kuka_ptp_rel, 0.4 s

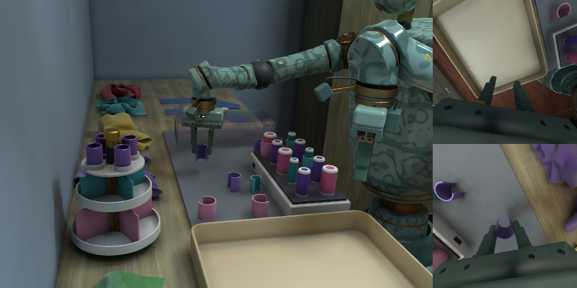R joints 84 14 -65 63 107 -123 18, 622 -114 862, 1 1 -100, 93 -37 0, 35. L joints 105 72 -72 103 149 -140 47, 464 413 1022, 1 1 -100, -63 -77 -1, 37. Torso joints 240. Base. Camera 908 1020 1331, -26 -90 -36, -96 26 4

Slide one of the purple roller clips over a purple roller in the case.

R: PTP_REL {A1 3.05, A2 0.30, A3 -2.51, A4 15.55, A5 12.39, A6 -8.79, A7 -4.21}
R: GRIP(24.3)
